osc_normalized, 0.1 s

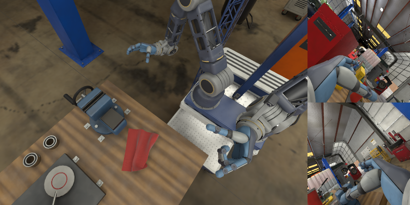R 328 -493 1076, 96 25 12, 22 -94 26, 81, tips 13 -10 103, 18 89 104, 3 90 105, -11 90 102. L 578 -35 1304, 64 -75 17, -76 -65 -1, 61, tips 13 11 103, 13 -89 104, 5 -37 64, -9 -33 58. Camera 723 -105 1664, -37 -26 -89, -62 78 3

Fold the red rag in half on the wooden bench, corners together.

[0.000, 0.000, 0.000, 0.000, 0.000, 0.000, -1.00, 0.000, 0.000, 0.000, -0.012, 0.000, 0.000, 0.000, -0.094, -0.006, 0.000, -0.056, 0.006, 0.000, 0.000, 0.000, 0.000, 0.000, 0.000, -0.51, 0.000, 0.000, 0.000, 0.000, 0.000, 0.000, 0.000, 0.000, 0.000, 0.000, 0.000, 0.000]
